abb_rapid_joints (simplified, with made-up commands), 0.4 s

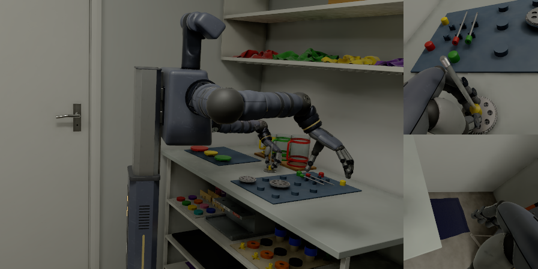R joints 69 101 -68 133 -120 73 -112, 399 -440 241, 0 0 -100, 87 -50 0, 96, tips 15 -12 123, 21 106 124, 4 106 125, -13 107 122, -28 104 102. L joints 41 40 -19 47 83 -84 -57, 566 390 28, -24 -24 -94, -71 71 0, 8, tips 15 -36 124, 24 -60 125, 6 -58 125, -10 -43 56, -22 -41 51. Torso joints 720. Base. Camera -263 -1557 565, 23 96 -19, 97 -22 5
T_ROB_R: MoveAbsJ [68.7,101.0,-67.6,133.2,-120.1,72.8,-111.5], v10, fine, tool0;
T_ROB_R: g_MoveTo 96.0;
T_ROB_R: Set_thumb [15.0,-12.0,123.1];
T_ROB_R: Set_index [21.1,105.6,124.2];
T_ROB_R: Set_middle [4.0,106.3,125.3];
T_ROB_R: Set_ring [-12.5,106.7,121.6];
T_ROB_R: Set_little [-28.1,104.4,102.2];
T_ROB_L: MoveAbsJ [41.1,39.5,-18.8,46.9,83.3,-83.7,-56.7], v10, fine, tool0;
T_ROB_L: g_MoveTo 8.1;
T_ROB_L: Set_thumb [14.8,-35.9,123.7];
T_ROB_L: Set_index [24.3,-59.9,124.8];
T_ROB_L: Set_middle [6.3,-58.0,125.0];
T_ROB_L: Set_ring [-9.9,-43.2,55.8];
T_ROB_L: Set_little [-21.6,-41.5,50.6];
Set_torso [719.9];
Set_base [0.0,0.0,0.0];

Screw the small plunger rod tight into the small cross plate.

T_ROB_R: MoveAbsJ [68.7,101.0,-67.6,133.1,-120.0,72.8,-111.6], v10, fine, tool0;
T_ROB_L: MoveAbsJ [40.8,39.7,-18.6,47.6,83.4,-83.8,-56.3], v10, fine, tool0;
T_ROB_L: g_MoveTo 11.3;
T_ROB_L: Set_thumb [14.8,-33.8,123.7];
T_ROB_L: Set_index [24.2,-62.4,125.1];
T_ROB_L: Set_middle [6.4,-60.4,125.1];
T_ROB_L: Set_ring [-10.1,-43.5,55.6];
T_ROB_L: Set_little [-21.2,-41.5,50.6];
